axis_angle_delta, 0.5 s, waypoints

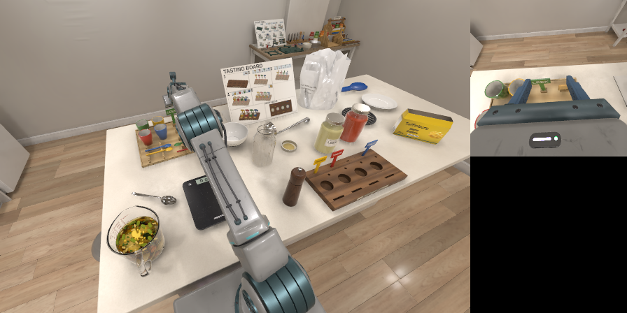R 919 24 154, 79 1 -61, 2 -100 1, 72. Base. Head -24 44. Camera -1 117 642, 66 -29 -69, -41 -91 0

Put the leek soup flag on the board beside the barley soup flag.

position: 3.4 2.6 -1.9; rotation: -0.40 -0.91 0.02 0.5
base: 0.0 0.0 0.0
